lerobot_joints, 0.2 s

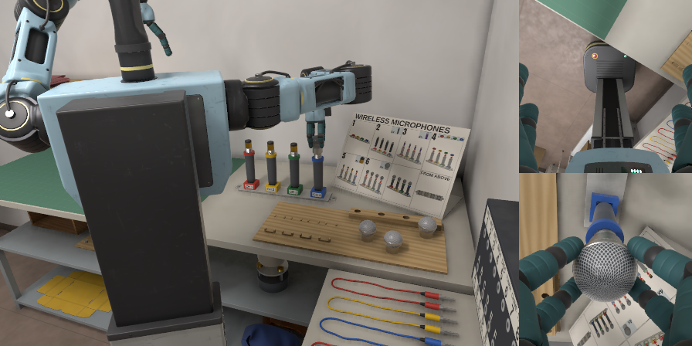R joints 90 71 -96 79 -93 84 -150, 496 -485 999, 2 -6 -100, 93 -37 4, 32, tips 19 -24 130, 19 24 131, -19 24 130, -19 -25 131. L joints 144 0 -128 51 -28 103 -51, 482 38 1338, 0 0 -100, 0 -100 0, 112, tips 19 66 131, 19 -66 131, -19 -66 131, -19 66 131. Torso joints 767. Base. Camera -713 -133 1441, 91 -11 -40, -14 -99 -6
{"right_j1.pos": 90.1, "right_j2.pos": 71.0, "right_j3.pos": -96.0, "right_j4.pos": 79.4, "right_j5.pos": -92.5, "right_j6.pos": 83.6, "right_j7.pos": -149.7, "right_grip.pos": 28, "right_thumb_x.pos": 19.0, "right_thumb_y.pos": -23.6, "right_thumb_z.pos": 130.2, "right_index_x.pos": 18.6, "right_index_y.pos": 24.1, "right_index_z.pos": 130.6, "right_middle_x.pos": -18.6, "right_middle_y.pos": 23.8, "right_middle_z.pos": 130.4, "right_ring_x.pos": -18.6, "right_ring_y.pos": -25.1, "right_ring_z.pos": 130.7, "left_j1.pos": 144.0, "left_j2.pos": -0.3, "left_j3.pos": -128.0, "left_j4.pos": 50.7, "left_j5.pos": -28.3, "left_j6.pos": 103.3, "left_j7.pos": -51.0, "left_grip.pos": 100, "left_thumb_x.pos": 18.6, "left_thumb_y.pos": 66.1, "left_thumb_z.pos": 131.0, "left_index_x.pos": 18.6, "left_index_y.pos": -66.1, "left_index_z.pos": 131.0, "left_middle_x.pos": -18.6, "left_middle_y.pos": -66.1, "left_middle_z.pos": 131.0, "left_ring_x.pos": -18.6, "left_ring_y.pos": 66.1, "left_ring_z.pos": 131.0, "t1.pos": 766.6, "forward.pos": 0.0, "left.pos": 0.0, "turn_left.pos": 0.0}

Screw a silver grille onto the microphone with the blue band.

{"right_j1.pos": 89.5, "right_j2.pos": 70.9, "right_j3.pos": -96.2, "right_j4.pos": 79.3, "right_j5.pos": -92.5, "right_j6.pos": 82.8, "right_j7.pos": -149.7, "right_grip.pos": 15, "right_thumb_x.pos": 18.8, "right_thumb_y.pos": -15.5, "right_thumb_z.pos": 128.2, "right_index_x.pos": 19.6, "right_index_y.pos": 8.1, "right_index_z.pos": 125.6, "right_middle_x.pos": -17.6, "right_middle_y.pos": 8.0, "right_middle_z.pos": 124.9, "right_ring_x.pos": -17.6, "right_ring_y.pos": -7.2, "right_ring_z.pos": 124.7, "left_j1.pos": 144.0, "left_j2.pos": -0.3, "left_j3.pos": -128.0, "left_j4.pos": 50.7, "left_j5.pos": -28.3, "left_j6.pos": 103.3, "left_j7.pos": -51.0, "left_grip.pos": 100, "left_thumb_x.pos": 18.6, "left_thumb_y.pos": 66.1, "left_thumb_z.pos": 131.0, "left_index_x.pos": 18.6, "left_index_y.pos": -66.1, "left_index_z.pos": 131.0, "left_middle_x.pos": -18.6, "left_middle_y.pos": -66.1, "left_middle_z.pos": 131.0, "left_ring_x.pos": -18.6, "left_ring_y.pos": 66.1, "left_ring_z.pos": 131.0, "t1.pos": 766.6, "forward.pos": 0.0, "left.pos": 0.0, "turn_left.pos": 0.0}
